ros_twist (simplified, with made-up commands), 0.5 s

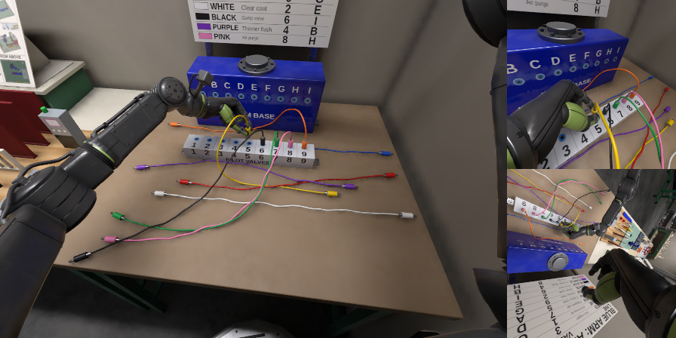R 634 -161 475, 80 -2 -60, -39 74 -54, 15, tips 15 26 124, 15 68 125, 6 44 74, -10 40 66, -21 39 60. L 606 -64 94, -34 -59 -73, -87 50 1, 1, tips 15 -35 124, 16 -58 126, 7 -45 63, -10 -43 56, -22 -42 51. Base. Head -8 49. Camera 102 -11 504, 65 -9 -75, -14 -99 0

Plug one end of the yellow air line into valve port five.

right_twist: {linear: {x: 0.000, y: 0.000, z: 0.000}, angular: {x: 0.00, y: 0.00, z: 0.00}}
right_gripper: {position: 0.014}
right_thumb: {thumb_x: 0.000, thumb_y: 0.000, thumb_z: 0.000}
right_index: {index_x: 0.000, index_y: 0.000, index_z: 0.000}
right_middle: {middle_x: 0.000, middle_y: 0.000, middle_z: 0.000}
right_ring: {ring_x: 0.000, ring_y: 0.000, ring_z: 0.000}
right_little: {little_x: 0.000, little_y: 0.000, little_z: 0.000}
left_twist: {linear: {x: -0.002, y: -0.002, z: -0.025}, angular: {x: 0.18, y: -0.12, z: 0.00}}
left_gripper: {position: 0.000}
left_thumb: {thumb_x: 0.000, thumb_y: 0.000, thumb_z: 0.000}
left_index: {index_x: 0.000, index_y: 0.000, index_z: 0.000}
left_middle: {middle_x: 0.000, middle_y: 0.000, middle_z: 0.000}
left_ring: {ring_x: 0.000, ring_y: 0.000, ring_z: 0.000}
left_little: {little_x: 0.000, little_y: 0.000, little_z: 0.000}
cmd_vel: {linear: {x: 0.000, y: 0.000}, angular: {z: 0.000}}
head: {pan: 0.00, tilt: 0.00}
